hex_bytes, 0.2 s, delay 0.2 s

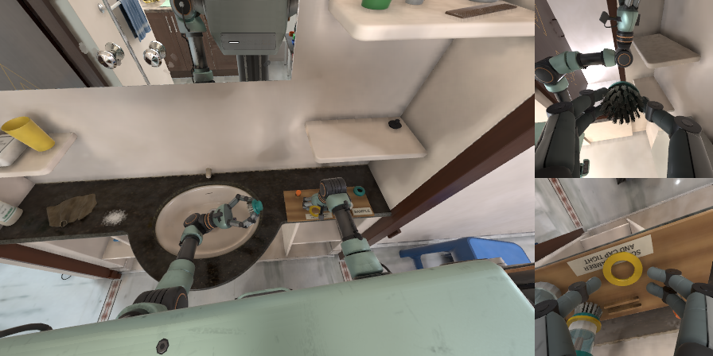R 222 770 379, 0 98 17, -98 -3 19, 60, tips 0 -39 138, 12 38 139, -12 38 139. L -53 593 293, 92 -37 13, -20 -16 97, 39, tips 0 28 145, 12 -28 146, -12 -28 146. Base. Camera 1604, 0 82 58, 100 0 0

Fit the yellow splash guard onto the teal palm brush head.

80C80781F8008008008578008008008008008008008008007FC7FD7FD800800800CED800800800800800800800800800800800800
